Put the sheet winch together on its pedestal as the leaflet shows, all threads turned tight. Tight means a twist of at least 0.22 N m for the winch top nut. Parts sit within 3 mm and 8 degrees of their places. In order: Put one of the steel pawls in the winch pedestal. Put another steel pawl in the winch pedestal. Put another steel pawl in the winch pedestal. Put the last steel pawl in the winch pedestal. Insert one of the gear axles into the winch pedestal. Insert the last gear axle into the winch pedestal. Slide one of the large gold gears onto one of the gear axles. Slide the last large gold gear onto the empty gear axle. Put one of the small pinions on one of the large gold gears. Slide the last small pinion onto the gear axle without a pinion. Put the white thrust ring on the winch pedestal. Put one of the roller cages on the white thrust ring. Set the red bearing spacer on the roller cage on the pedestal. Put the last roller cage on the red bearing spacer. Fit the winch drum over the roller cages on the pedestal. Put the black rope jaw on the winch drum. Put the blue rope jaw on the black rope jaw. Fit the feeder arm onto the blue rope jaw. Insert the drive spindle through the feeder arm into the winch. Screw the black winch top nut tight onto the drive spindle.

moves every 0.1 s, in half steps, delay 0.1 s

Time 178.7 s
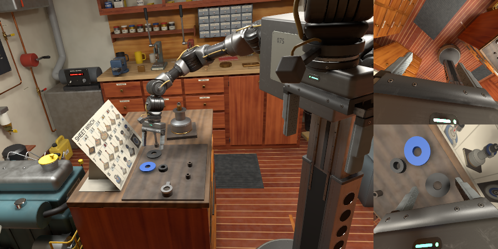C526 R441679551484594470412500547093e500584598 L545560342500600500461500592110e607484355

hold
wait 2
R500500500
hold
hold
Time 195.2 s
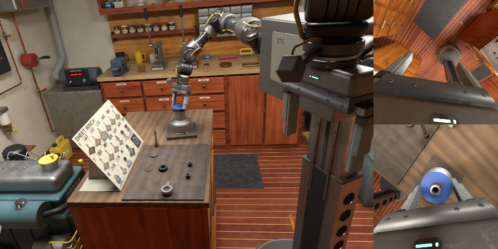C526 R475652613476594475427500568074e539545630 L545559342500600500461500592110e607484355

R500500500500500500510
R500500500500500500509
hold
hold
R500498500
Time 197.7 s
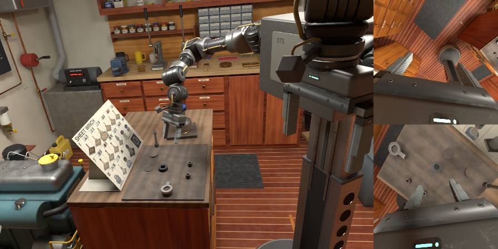C526 R467659524476594476430500571065e498576599 L545559342500600500461500592110e607484355

R490528396
R491530394
R490530396500502500500e458534402
R489532398
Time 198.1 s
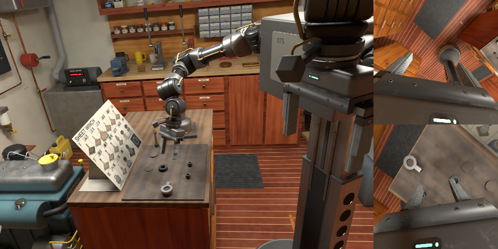C526 R465666502476594476430500572065e488585578 L545559342500600500461500592110e607484355

R490534402
R492536406
R492534422500502500500
R495530439
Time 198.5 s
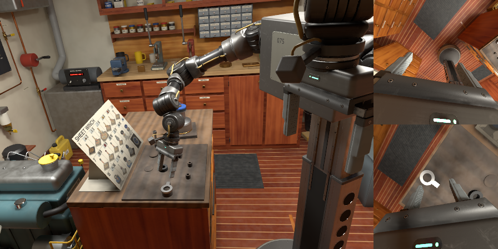C526 R463673483476594477431500572065e484592559 L545560342500600500461500592110e607484355

R497524462
R499518479
R500510492
hold
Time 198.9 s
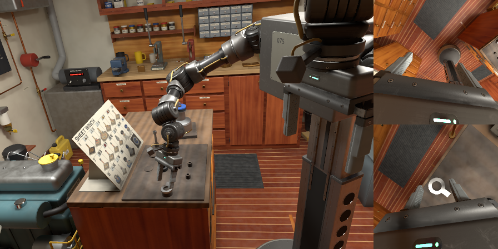C526 R463677477476594477431500572065e484595553 L545559342500600500461500592110e607484355

R499500501
hold
hold
hold
R500510500
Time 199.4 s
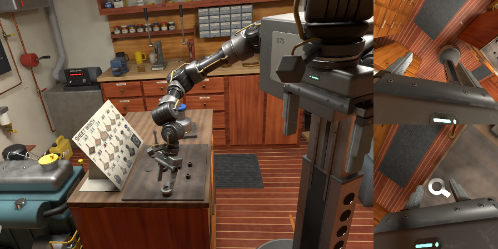C526 R463677477475594477431500572065e485595553 L545559342500600500461500592110e607484355

R501520501
R501526501
R501526501
R501520501
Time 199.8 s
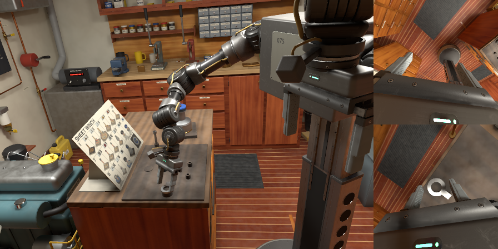C526 R463682477475594477431500573065e486597553 L545559342500600500461500592110e607484355

R500510500
R500504500
hold
hold
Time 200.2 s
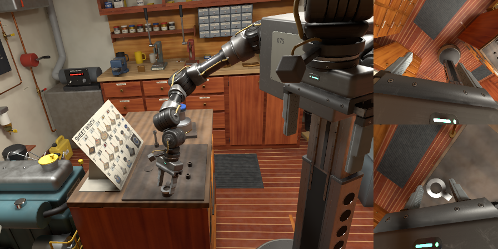C526 R463684477475594477431500572065e486598553 L545559342500600500461500592110e607484355

R500500500500500500471
hold
hold
hold
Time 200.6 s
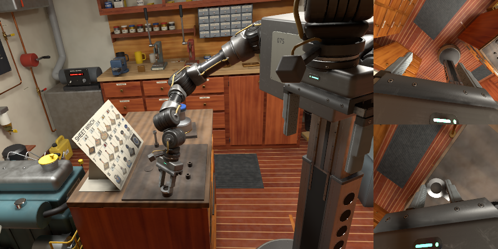C526 R463684477475594477431500573047e486598552 L545559342500600500461500592110e607484355

R500496500
R500484503
R500466511
R503448535
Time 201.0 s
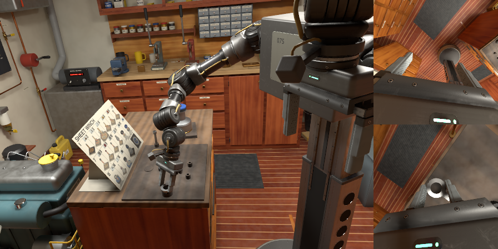C526 R463680478475594477431500572047e486596554 L545560342500600500461500592110e607484355

R508438564500498500500
R512438585500496500500
R511442597500496500500
R510448601500496500500
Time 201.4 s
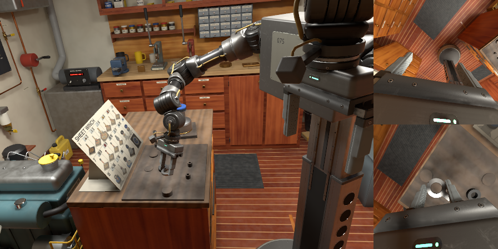C526 R464668494475594476430500571047e486588571 L545559342500600500461500592110e607484355

R511450602500496500500
R512454604
R512456606501496499500
R511458605
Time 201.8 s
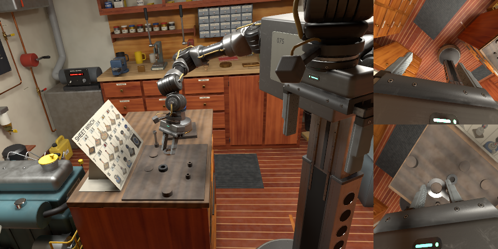C526 R466658516476594476428499569047e494578592 L545560342500600500461500592110e607484355

R511460608500496500500
R512464606
R512464606500498500500
R512464606500498500500
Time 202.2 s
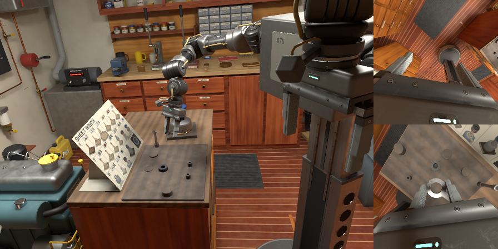C526 R468650539476594475427499568047e507567610 L545559342500600500461500592110e607484355

R511466608500496500500
R511468608
R511470608499498499500
R511470611500498500500
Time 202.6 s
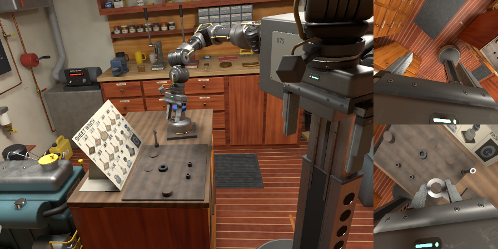C526 R470643562477594474425500566047e524555623 L545559342500600500461500592110e607484355

R512472609500496500500
R514476611501496499500e568462529
R512478609
R511480611500498500500
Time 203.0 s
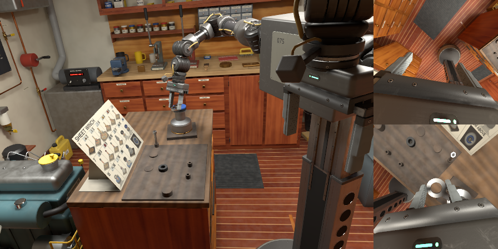C526 R473638585478594474423500564047e538547629 L545559342500600500461500592110e607484355

R512486609500496500500
R512494604
R509502591501498501500
R508514570503498500500
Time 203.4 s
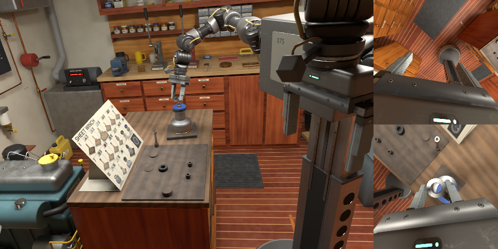C526 R475637609478594473422500562047e545542631 L545559342500600500461500592110e607484355

R504524545
R504530521
R500526506500500500500
R500514500
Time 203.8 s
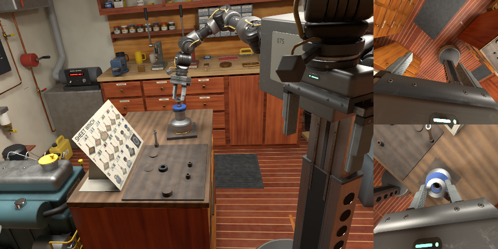C526 R475642613479594473422500562047e544542631 L545559342500600500461500592110e607484355

hold
hold
hold
hold
